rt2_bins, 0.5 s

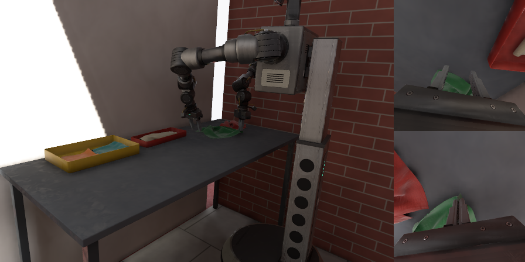R 362 -278 35, 1 0 -100, -90 44 0, 2. L 524 5 65, -9 -37 -93, 97 -23 0, 49. Base. Camera -293 1339 448, 50 -83 -25, -85 -53 4

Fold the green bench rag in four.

0 128 128 128 128 128 128 255 112 106 124 152 121 111 153 128 128 128
